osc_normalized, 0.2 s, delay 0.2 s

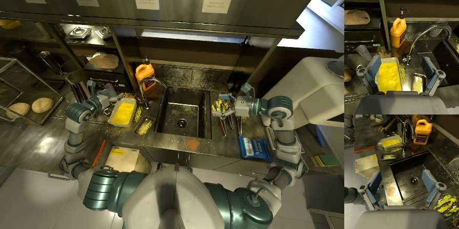R 413 -149 1232, 30 83 -47, 94 -35 -1, 96. L 462 389 1178, 90 -15 -41, -15 -99 3, 96. Base. Camera 71 10 1666, 51 7 -85, 13 -99 0

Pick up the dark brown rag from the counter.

[0.000, -0.002, 0.000, 0.000, 0.000, 0.000, -1.00, 0.087, -0.179, -0.076, -0.094, 0.055, -0.020, -1.00, 0.000, 0.000, 0.000]
